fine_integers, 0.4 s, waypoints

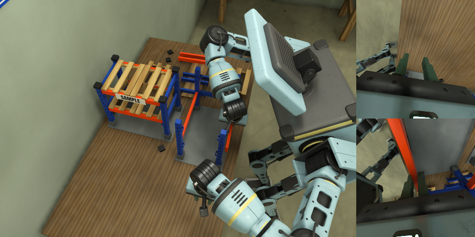R 312 -53 172, -10 -33 -94, 95 -32 1, 11. L 476 301 233, 0 1 -100, 94 -35 0, 35. Base. Camera 538 626 1198, 1 -58 -82, -100 5 -4
31162,-5325,17183,23515,16937,-4142,1111,47556,30075,23252,-25751,-17924,-53,3457,0,0,0

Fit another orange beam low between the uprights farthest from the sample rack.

31646,-5925,17260,23349,17129,-4111,0,47553,30059,23264,-25751,-17921,-54,3457,-8,-13,0
